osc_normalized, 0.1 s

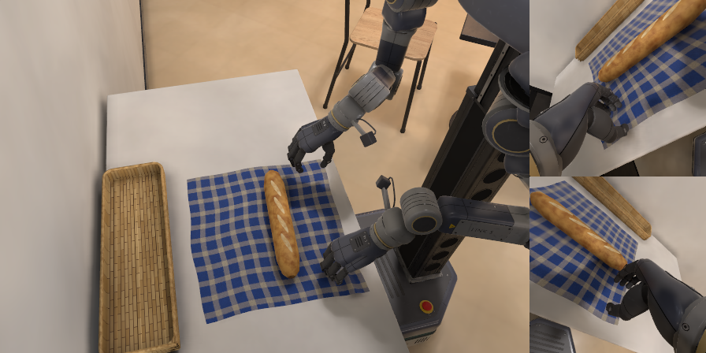R 337 -31 57, 1 1 -100, 100 -5 0, 44, tips 15 17 124, 21 76 125, 4 77 125, -12 78 122, -27 79 109. L 339 224 15, 0 0 -100, -100 5 0, 36, tips 16 -22 124, 21 -72 125, 4 -73 125, -12 -67 122, -28 -70 109. Base. Camera 606 608 904, -14 -59 -79, -97 23 0

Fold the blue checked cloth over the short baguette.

[0.000, 0.000, 0.000, 0.000, 0.000, 0.000, 0.07, 0.000, 0.000, 0.000, 0.000, 0.000, 0.000, 0.000, 0.000, 0.000, 0.000, 0.000, 0.000, 0.000, 0.000, 0.000, 0.000, 0.000, 0.000, 0.000, 0.000, 0.000, 0.26, 0.000, 0.000, 0.000, 0.000, 0.000, 0.000, 0.000, 0.000, 0.000, 0.000, 0.000, 0.000, 0.000, 0.000, 0.000, 0.000, 0.000, 0.000]
